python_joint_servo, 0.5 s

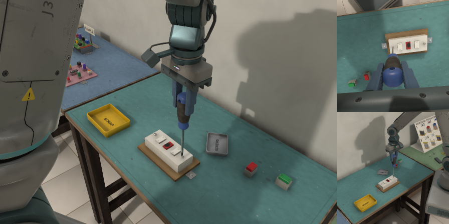R joints 32 20 24 119 -12 43 30, 473 -81 223, 1 0 -100, 51 86 0, 31. Torso joints 601. Base. Camera -13 -214 589, 75 26 -61, 34 -94 2
arm.servo_j([0.552, 0.344, 0.419, 2.082, -0.205, 0.747, 0.528])
arm.gripper.move(0.031)
torso.move(0.601)
base.move(0.000, 0.000, 0.000)

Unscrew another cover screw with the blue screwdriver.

arm.servo_j([0.296, 0.337, 0.135, 2.059, -0.073, 0.744, 1.627])
arm.gripper.move(0.022)
